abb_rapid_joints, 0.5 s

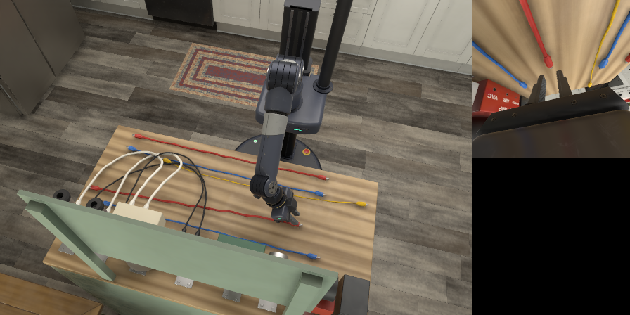R joints -2 54 67 37 64 -109, 605 146 60, -2 54 -84, -100 -4 0, 24. Torso joints 578. Base. Camera 1177 99 1288, -52 -15 -84, -26 97 -1
MoveAbsJ [-2.5,54.4,67.1,37.4,63.9,-108.7], vmax, fine, tool0;
g_MoveTo 24.3;
Set_torso [577.6];
Set_base [0.0,0.0,0.0];

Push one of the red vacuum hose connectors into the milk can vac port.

MoveAbsJ [-2.5,58.0,67.6,38.7,60.7,-111.5], vmax, fine, tool0;
